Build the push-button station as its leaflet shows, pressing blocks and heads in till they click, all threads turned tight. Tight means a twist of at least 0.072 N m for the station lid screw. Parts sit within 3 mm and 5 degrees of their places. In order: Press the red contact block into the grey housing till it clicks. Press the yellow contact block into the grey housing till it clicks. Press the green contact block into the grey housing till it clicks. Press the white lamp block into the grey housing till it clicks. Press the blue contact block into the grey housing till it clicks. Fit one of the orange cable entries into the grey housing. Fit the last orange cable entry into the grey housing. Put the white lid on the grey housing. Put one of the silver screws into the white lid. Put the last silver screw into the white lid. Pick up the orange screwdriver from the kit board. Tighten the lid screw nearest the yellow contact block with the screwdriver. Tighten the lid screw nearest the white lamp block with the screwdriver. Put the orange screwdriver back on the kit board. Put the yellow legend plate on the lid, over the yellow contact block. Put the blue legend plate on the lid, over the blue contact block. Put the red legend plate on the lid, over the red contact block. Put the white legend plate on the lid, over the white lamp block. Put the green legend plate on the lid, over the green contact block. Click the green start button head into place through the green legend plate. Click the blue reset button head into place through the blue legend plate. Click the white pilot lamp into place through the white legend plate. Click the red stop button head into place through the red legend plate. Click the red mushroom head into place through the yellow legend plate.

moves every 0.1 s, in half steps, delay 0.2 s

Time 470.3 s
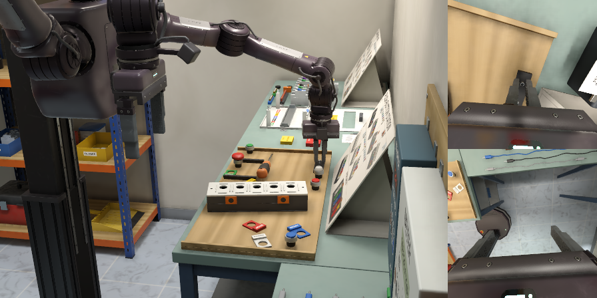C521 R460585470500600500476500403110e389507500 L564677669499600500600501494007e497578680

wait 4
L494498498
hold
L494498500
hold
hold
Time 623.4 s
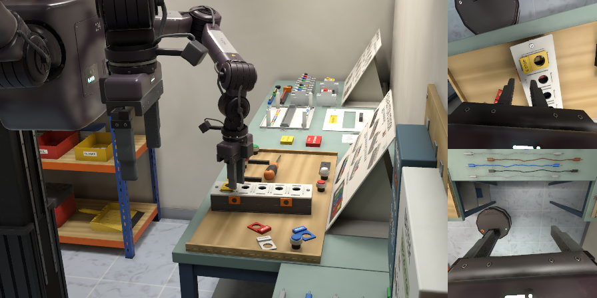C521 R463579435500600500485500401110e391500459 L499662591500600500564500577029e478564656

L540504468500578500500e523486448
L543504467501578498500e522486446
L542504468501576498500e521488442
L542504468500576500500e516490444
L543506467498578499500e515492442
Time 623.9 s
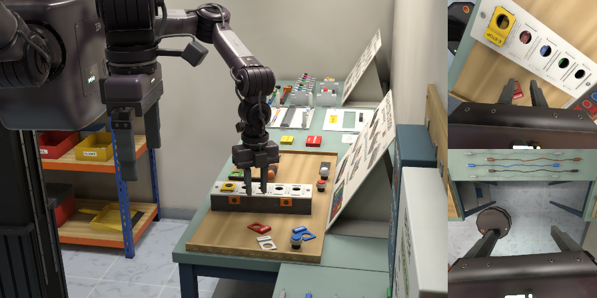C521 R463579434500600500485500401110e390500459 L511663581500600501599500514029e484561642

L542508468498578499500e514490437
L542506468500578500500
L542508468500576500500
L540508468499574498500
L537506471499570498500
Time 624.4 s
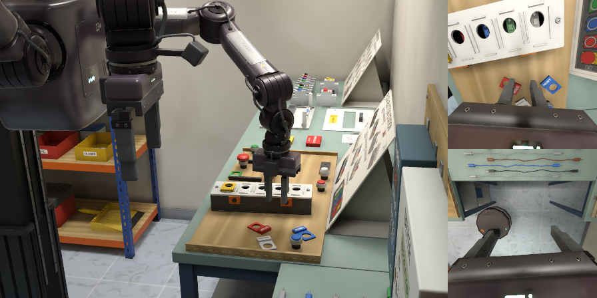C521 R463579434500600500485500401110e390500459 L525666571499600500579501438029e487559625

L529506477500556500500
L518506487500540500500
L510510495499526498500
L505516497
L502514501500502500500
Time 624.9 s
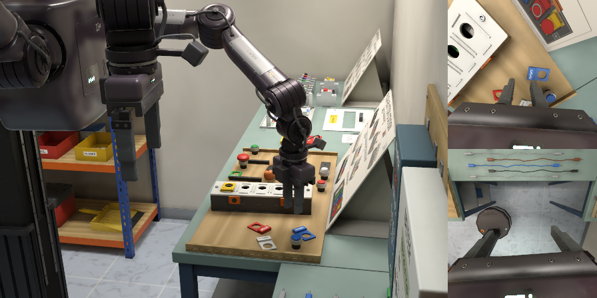C521 R463579434500600500485500401110e390500459 L531668566500600500548500412029e487559613

L498506501
L498500501
hold
hold
hold
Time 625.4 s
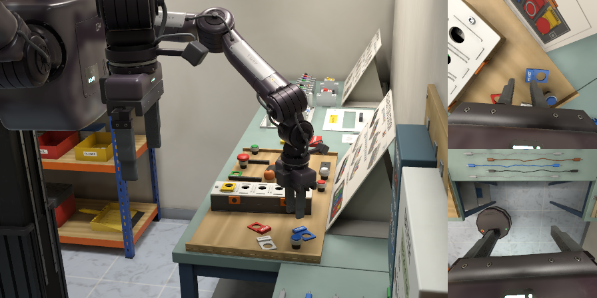C521 R463579434500600500485500401110e390500459 L532670565500600500547500412029e486561611

hold
L496498505
hold
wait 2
L503498497
L507498490
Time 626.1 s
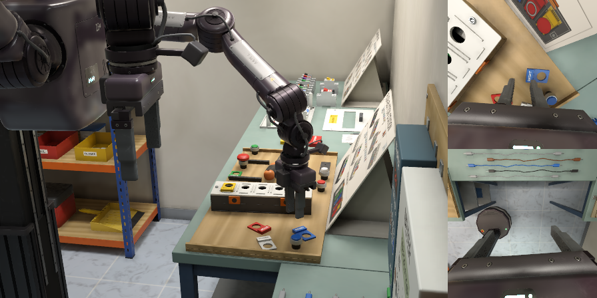C521 R463579434500600500485500401110e390500459 L532670565500600500547500412029e486561612

L508500486
L508500488
L504498495
L499498502
hold
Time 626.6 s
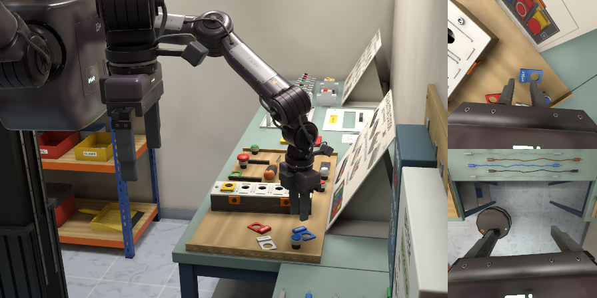C521 R463579434500600500485500401110e390500459 L534670562500600500547500412029e485563607

hold
L497508503
L498518501501502498500
L498528501e489534487
L497534503e487542486
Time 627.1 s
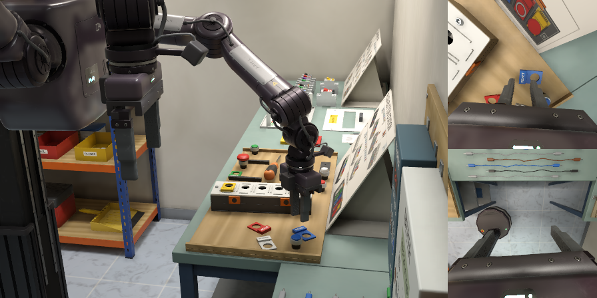C521 R463579434500600500485500401110e390500459 L534673562500600500546500411029e485564606

L494532505
L497522503
L497510503
hold
L497498503498500499470
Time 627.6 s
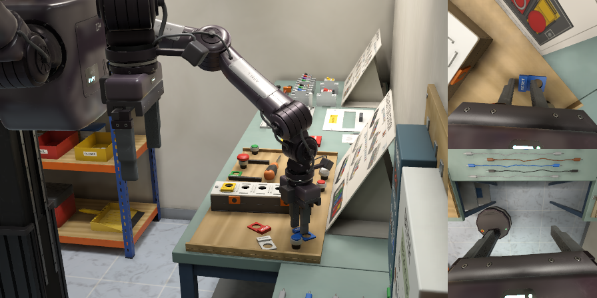C521 R463579434500600500485500401110e390500459 L534679562500600500546500411029e483571603

hold
hold
hold
hold
hold
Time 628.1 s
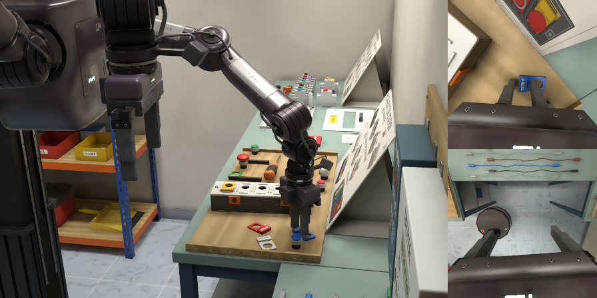C521 R463579435500600500485500401110e390500459 L534679562501600500546499411017e484571604

hold
hold
L497482503
L497464503
L496448505
L493444509
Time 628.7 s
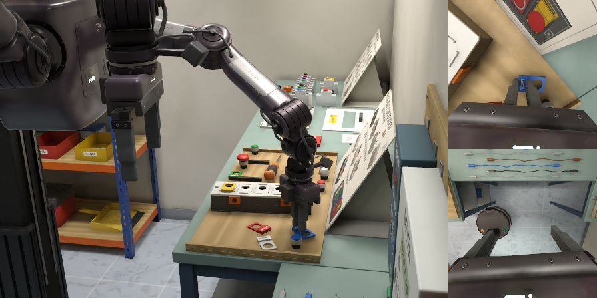C521 R463579434500600500485500401110e390500459 L534676562501600500546499411014e484568606

L490458512500490500500
L488476511500476500500
L487482517500460500500
L485482525499448502500
L485484525499446502500
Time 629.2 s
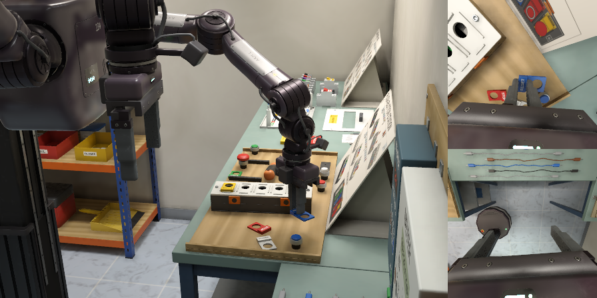C521 R463579434500600500485500401110e390500459 L532666565501600500561499421014e487562614

L483488522500450500500
L487492517500462500500
L490492514500472500500
L486492519500472500500
L483492524500468500500e499494525
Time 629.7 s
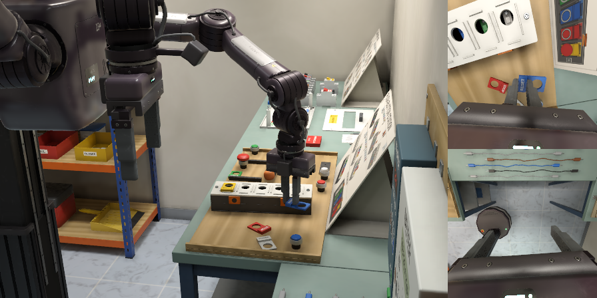C521 R463579435500600500485500401110e390500459 L529663569501600500588500452014e487563623

L483494524500464500500
L485494523500460500500
L483494522500450500500
L482494526500440500500
L479494529500432500500
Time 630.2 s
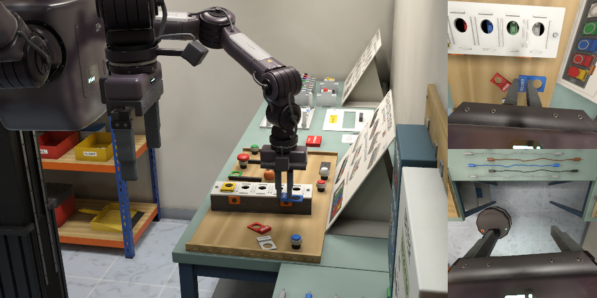C521 R463579435500600500485500401110e390500459 L525661575501600500599499489014e486563631

L475492535499428502500
L475490535500426500500
L475492536500426500500e489504537
L475492535500426500500e490486535
L475492535500426500500e491490531
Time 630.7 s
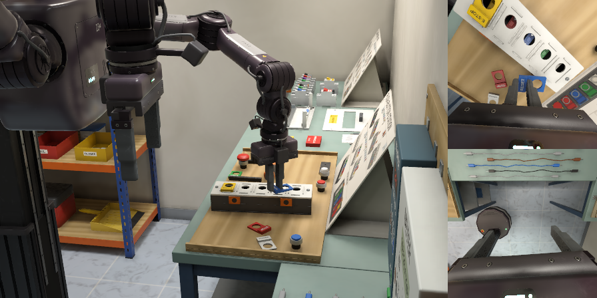C521 R463579435500600500485500401110e390500459 L520660584500600501584499554014e483566643

L476492533500426500500e489496530
L476494533500430500500e490490528
L482496528500440500500
L486500521499452502500
L490504514500468500500
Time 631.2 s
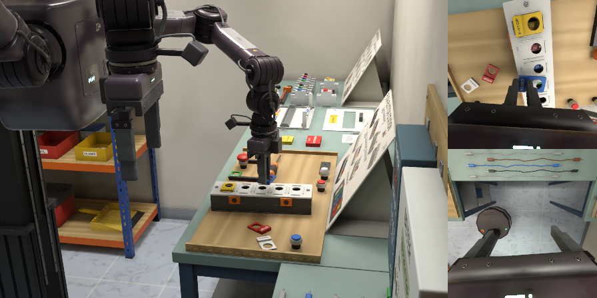C521 R463579435500600500485500401110e390500459 L514658592500600501534499594014e480563652

L491508510500482500500
L494518507
L496524505
L497518503
L498506501
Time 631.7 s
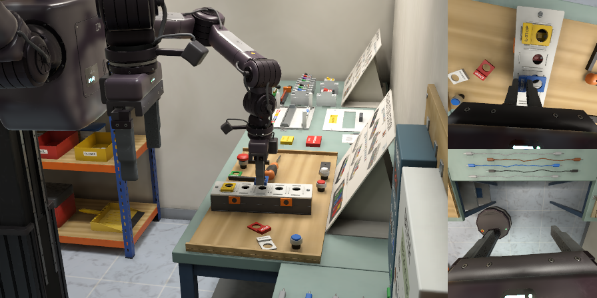C521 R463579434500600500485500401110e391500459 L512662594499600501518499598014e479566654

hold
hold
L499504502499498498500
L500512500
L499516502
L499514502498500499500
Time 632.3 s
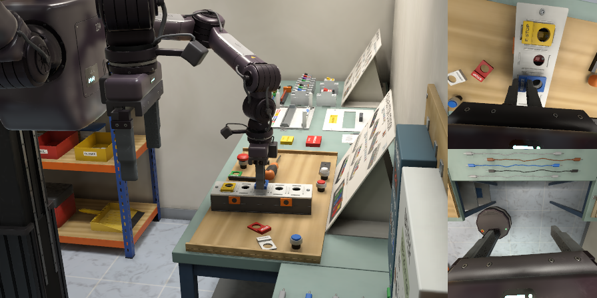C521 R463579435500600500485500401110e390500459 L513665594500600500517500599014e479567654

L498508501
L497502503
hold
hold
L498500501500500500510
L498500501500500500506
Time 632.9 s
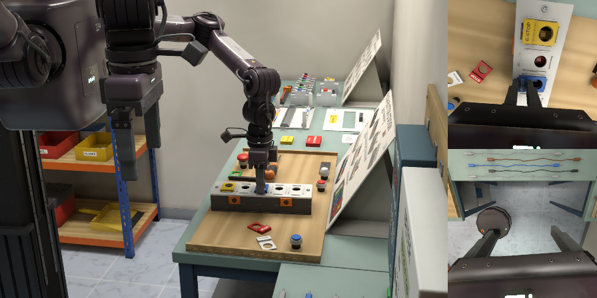C521 R463579434500600500485500401110e391500459 L513666594500600500517500599014e478568654

hold
hold
hold
hold
L498490501
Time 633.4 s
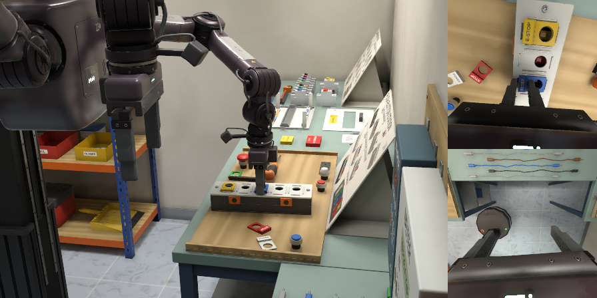C521 R463579434500600500485500401110e391500459 L513666594500600500517500599020e479568653

L499474498
L500470494500508500509
L498480491500522500500
L496488486500538500500e508484488
L495494482500556500500e512482479
L496498476500570500500
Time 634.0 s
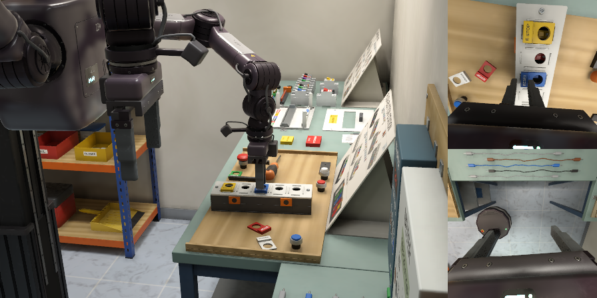C521 R463579435500600500485500401110e391500459 L513661592500600500528500596028e480565652

L496500472500576500500
L496500470500576500500
L494502469498576499500
L494504469498578499500e511490468
L494506469500578500500e514486458
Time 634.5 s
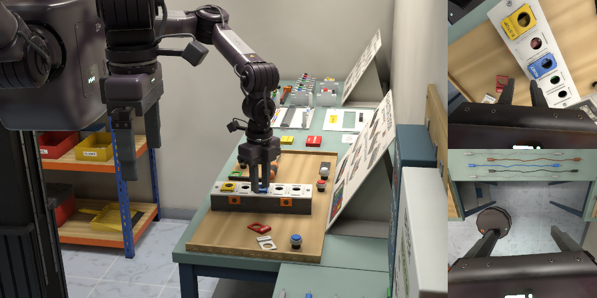C521 R463579434500600500485500401110e391500459 L512661584500600500582500557029e483562645

L496508470500578500500e512486460
L494508469500578500500
L496508470500578500500
L496510472500578500500
L496510472498574499500
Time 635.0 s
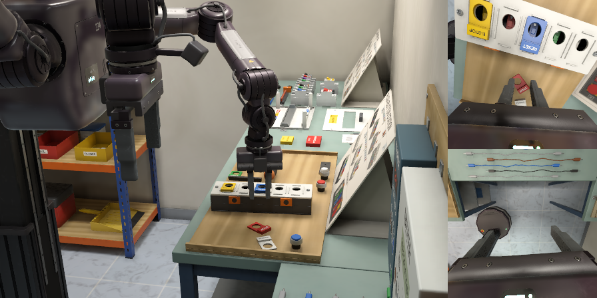C521 R463579434500600500485500401110e390500459 L511663575499600500599501486029e486559635

L495510476498570499500e507490460
L495510480500558500500
L497508489501542498500
L496510493500524500500
L497516497500510500500
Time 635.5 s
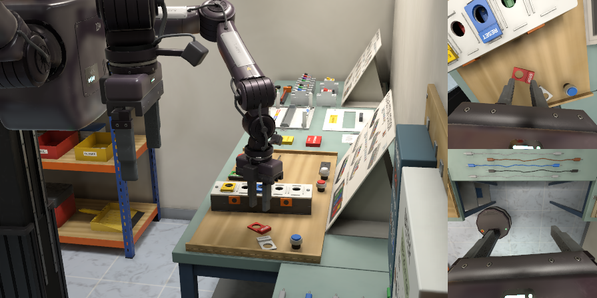C521 R463579434500600500485500401110e390500459 L510667568499600500571501430029e487557626

L498516499
L498508499
L498500499498500499500
hold
hold
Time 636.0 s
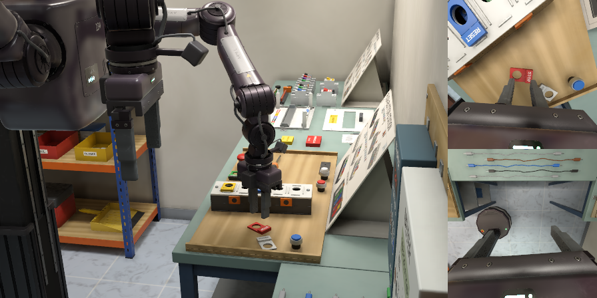C521 R463579434500600500485500401110e390500459 L510670566499600500566500424029e487559624

L503498497
L509498492
L511498491501500498500
L510498493
L506498495
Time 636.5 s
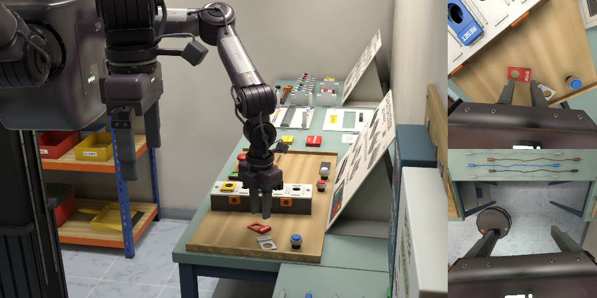C521 R463579434500600500485500401110e390500459 L512670565500600500565500424029e487559622

hold
hold
hold
L497510503
L497520503
